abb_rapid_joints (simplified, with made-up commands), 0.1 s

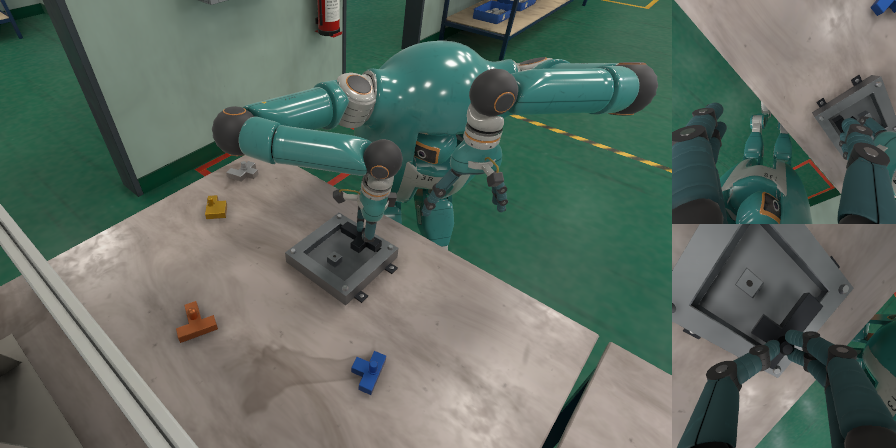R joints 96 84 -63 130 -70 96 77, 340 -246 89, -22 -5 -97, -97 14 21, 5, tips 0 -12 145, 12 9 146, -12 11 146. L joints 133 31 -74 84 -68 96 -6, 433 -75 220, 0 0 -100, 0 -100 0, 126, tips 0 75 145, 12 -74 147, -12 -74 147. Torso joints 413. Base. Camera 1020 -411 763, -72 10 -68, 15 99 -1
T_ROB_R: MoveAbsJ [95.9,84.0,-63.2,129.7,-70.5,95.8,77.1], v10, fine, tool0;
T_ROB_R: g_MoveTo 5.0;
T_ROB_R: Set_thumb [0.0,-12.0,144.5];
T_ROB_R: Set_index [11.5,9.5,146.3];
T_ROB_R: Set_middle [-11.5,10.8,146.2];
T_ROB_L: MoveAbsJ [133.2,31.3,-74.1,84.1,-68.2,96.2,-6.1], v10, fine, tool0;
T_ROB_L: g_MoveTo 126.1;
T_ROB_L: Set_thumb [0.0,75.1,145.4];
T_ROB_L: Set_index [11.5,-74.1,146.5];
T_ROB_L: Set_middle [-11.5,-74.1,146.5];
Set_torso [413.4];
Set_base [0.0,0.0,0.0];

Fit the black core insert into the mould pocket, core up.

T_ROB_R: MoveAbsJ [95.8,84.1,-63.1,130.1,-70.4,95.7,77.4], v20, fine, tool0;
T_ROB_R: g_MoveTo 0.0;
T_ROB_R: Set_thumb [0.0,4.4,136.8];
T_ROB_R: Set_index [11.5,-2.6,140.8];
T_ROB_R: Set_middle [-11.5,-2.9,140.3];
T_ROB_L: MoveAbsJ [133.1,31.4,-74.1,84.2,-68.2,96.2,-6.1], v10, fine, tool0;
Set_base [0.1,0.1,0.0];
